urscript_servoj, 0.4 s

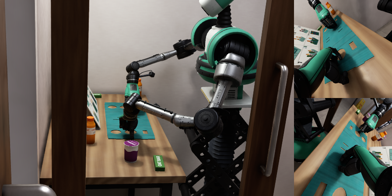R joints 34 65 -52 104 95 -63 -71, 377 -235 19, 2 -8 -100, -7 99 -8, 14, tips 15 32 124, 21 62 125, 4 62 125, -12 62 122, -28 64 109. L joints 22 33 -36 101 66 -72 -52, 398 79 1, 0 -1 -100, -8 100 -1, 28, tips 15 -17 111, 16 -76 112, 6 -44 68, -10 -41 60, -21 -41 55. Torso joints 297. Base. Camera 466 1771 699, -7 -95 -29, -100 6 6
servoj([0.5900, 1.1377, -0.9006, 1.8205, 1.6513, -1.1080, -1.2395]) # right
rq_move(217) # right
set_thumb([0.015, 0.032, 0.124]) # right
set_index([0.021, 0.062, 0.125]) # right
set_middle([0.004, 0.062, 0.125]) # right
set_ring([-0.012, 0.062, 0.122]) # right
set_little([-0.028, 0.064, 0.109]) # right
servoj([0.3859, 0.5770, -0.6278, 1.7673, 1.1603, -1.2551, -0.9154]) # left
rq_move(181) # left
set_thumb([0.015, -0.017, 0.111]) # left
set_index([0.016, -0.076, 0.112]) # left
set_middle([0.006, -0.044, 0.068]) # left
set_ring([-0.010, -0.041, 0.060]) # left
set_little([-0.021, -0.041, 0.055]) # left
set_torso([0.297])
set_base([0.000, 0.000, 0.0000])

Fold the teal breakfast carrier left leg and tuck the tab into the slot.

servoj([0.5832, 1.1273, -0.9126, 1.8084, 1.6312, -1.0971, -1.2421]) # right
rq_move(191) # right
set_index([0.022, 0.081, 0.128]) # right
set_middle([0.004, 0.061, 0.126]) # right
set_little([-0.027, 0.064, 0.109]) # right
servoj([0.3914, 0.5758, -0.6281, 1.7672, 1.1621, -1.2619, -0.9107]) # left
rq_move(180) # left
set_thumb([0.015, -0.016, 0.113]) # left
set_index([0.016, -0.077, 0.114]) # left
set_middle([0.006, -0.044, 0.069]) # left
set_ring([-0.010, -0.041, 0.061]) # left
set_little([-0.022, -0.039, 0.055]) # left
set_base([0.000, 0.000, -0.0003])
